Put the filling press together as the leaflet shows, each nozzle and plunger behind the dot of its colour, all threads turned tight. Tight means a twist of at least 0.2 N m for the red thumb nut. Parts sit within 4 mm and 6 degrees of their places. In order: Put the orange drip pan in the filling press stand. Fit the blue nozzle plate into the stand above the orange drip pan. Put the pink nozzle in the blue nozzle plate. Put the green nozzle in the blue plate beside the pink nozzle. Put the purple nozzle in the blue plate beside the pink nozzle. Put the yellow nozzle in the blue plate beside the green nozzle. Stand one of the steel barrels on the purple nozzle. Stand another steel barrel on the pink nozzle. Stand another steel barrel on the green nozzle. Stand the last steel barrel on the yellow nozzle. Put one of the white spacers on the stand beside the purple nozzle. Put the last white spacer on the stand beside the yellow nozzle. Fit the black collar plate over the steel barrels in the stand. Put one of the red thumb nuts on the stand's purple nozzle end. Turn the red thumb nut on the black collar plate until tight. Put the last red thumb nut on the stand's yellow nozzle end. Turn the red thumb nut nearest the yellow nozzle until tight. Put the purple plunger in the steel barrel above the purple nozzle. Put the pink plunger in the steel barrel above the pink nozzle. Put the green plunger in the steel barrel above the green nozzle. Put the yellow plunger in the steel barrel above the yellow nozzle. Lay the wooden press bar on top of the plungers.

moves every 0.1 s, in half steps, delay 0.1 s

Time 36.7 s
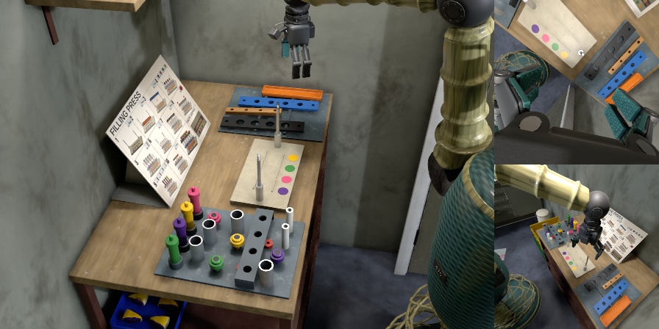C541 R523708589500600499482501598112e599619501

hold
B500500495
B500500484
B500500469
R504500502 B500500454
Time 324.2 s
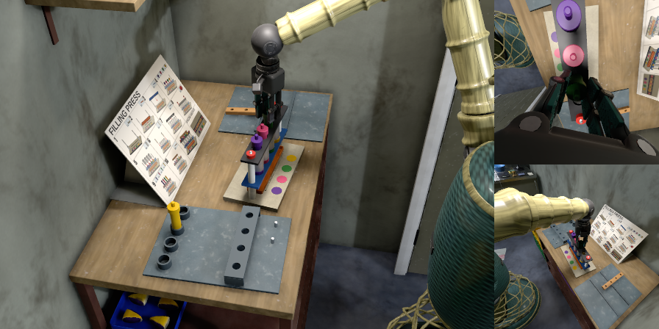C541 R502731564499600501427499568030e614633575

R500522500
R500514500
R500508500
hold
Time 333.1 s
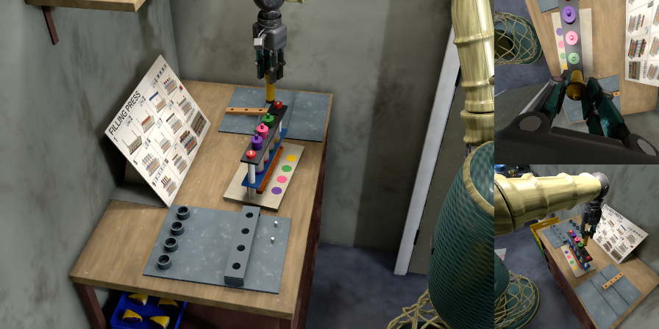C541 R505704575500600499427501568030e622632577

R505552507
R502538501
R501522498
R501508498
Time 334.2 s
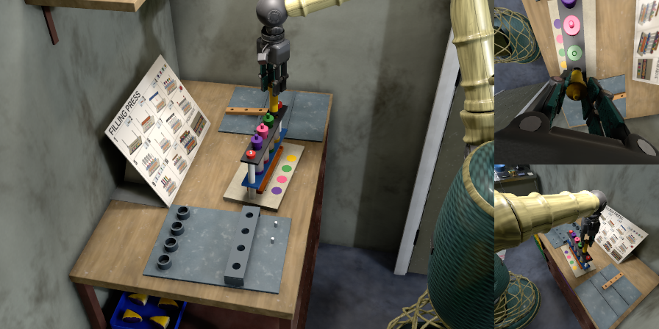C541 R506715577501600499427501568030e623633581

R499506497502500501500
R501510498
R501510498502500501500
R500510500
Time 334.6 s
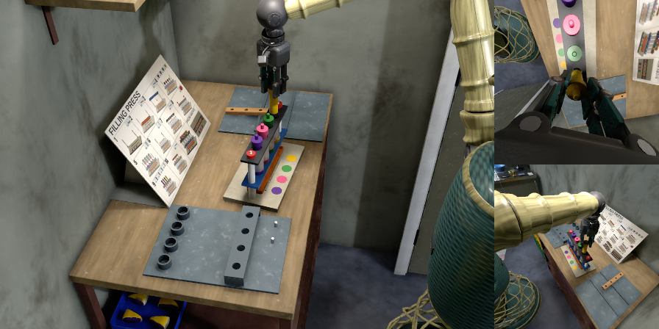C541 R506717576500600500427500568030e623633580

R500510500
R500510500
R500510500
R500510500
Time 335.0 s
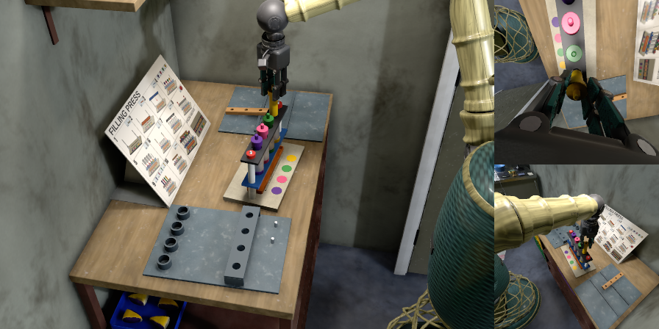C541 R506719577500600500427500568030e623634580

R501508498
R501504498
hold
hold
R500522500e494506508
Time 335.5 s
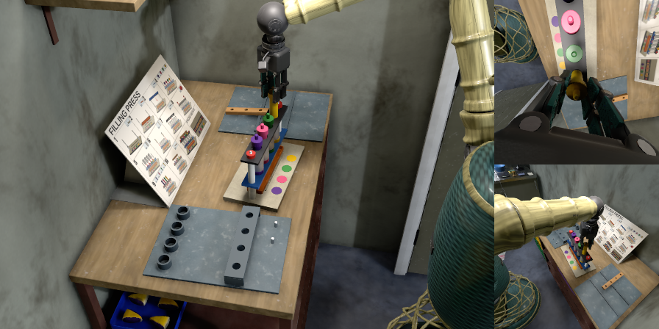C541 R506721577500600500427500568030e622634581

R500544500e489508512
R499554502e486508509
R500554500e486508506
R501542498e488508505
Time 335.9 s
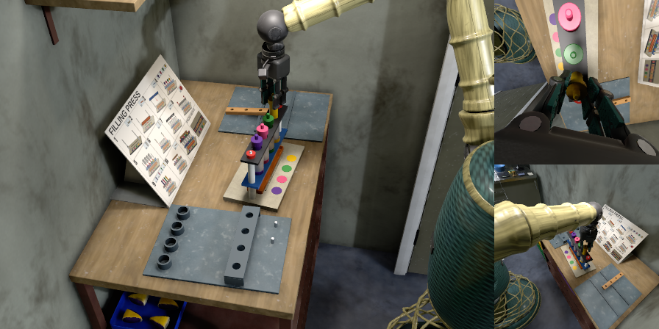C541 R506727577500600500427500568030e620635582

R498528499e491504504
R500518500e495502502
R500512500e497502501
Re497502501
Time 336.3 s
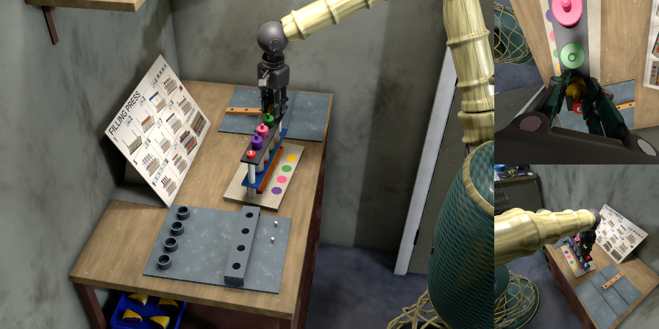C541 R506735577500600500427500568030e618636583

hold
hold
R500500500
hold
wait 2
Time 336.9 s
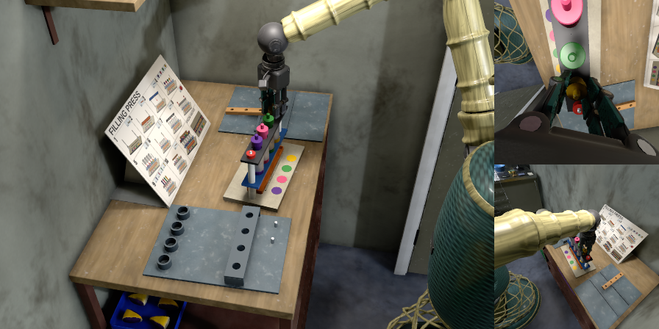C541 R506735577500600500427500568030e619636584

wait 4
R500500500500500500510
hold
hold
hold
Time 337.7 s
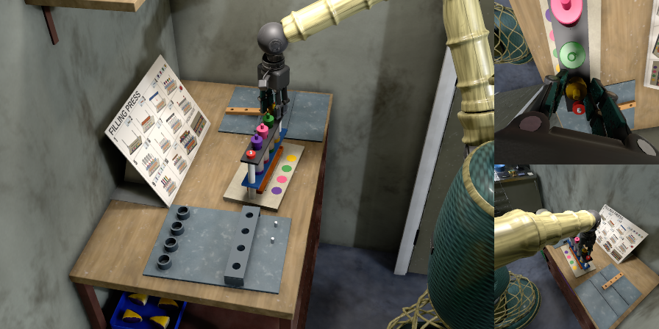C541 R506736577500600500427500568040e619636584

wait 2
R499476497
R499454497
R501442498502500501500
R500446500
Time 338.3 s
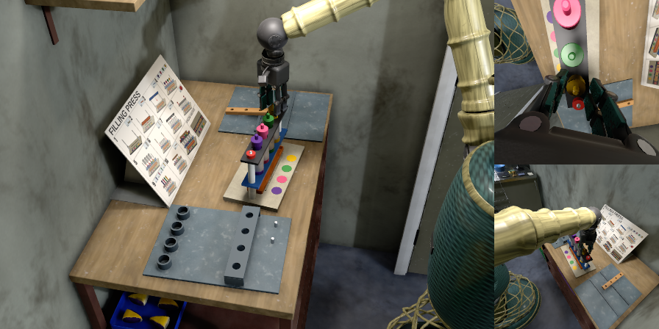C541 R506731577500600500427500568040e620636583

R496462507501504498500
R494482520501510498500
R487500541501520498500
R482514556499528497500
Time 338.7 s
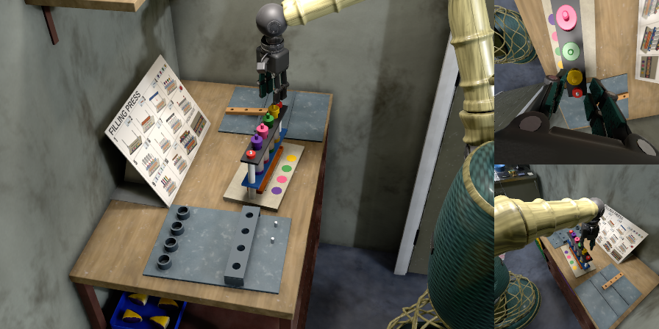C541 R506722578500600501428500569040e621634581

R479522566499534497500
R478524567501534498500
R479524568501534498500
R479528568501536498500e464520512
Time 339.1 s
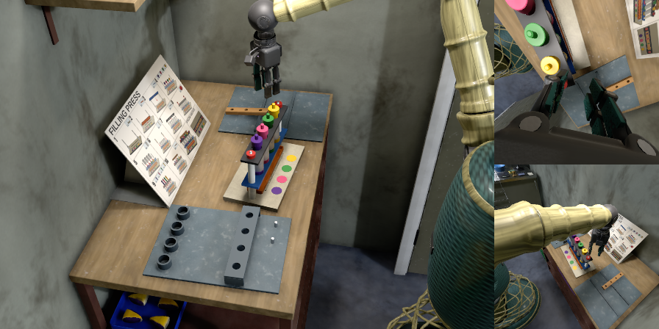C541 R501726593503600500448501585040e615636581

R477538569501536498500
R478546567502534496500
R479554568502534496500
R479562566503534499500
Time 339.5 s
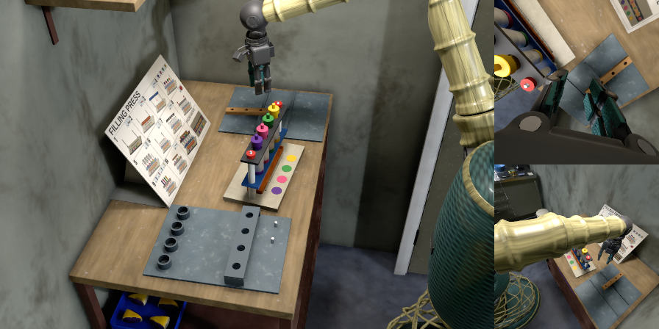C541 R497734608505600499473502596040e605641584

R480572567503534499500
R479574566504534497500
R479572561504532497500
R482568556504528497500
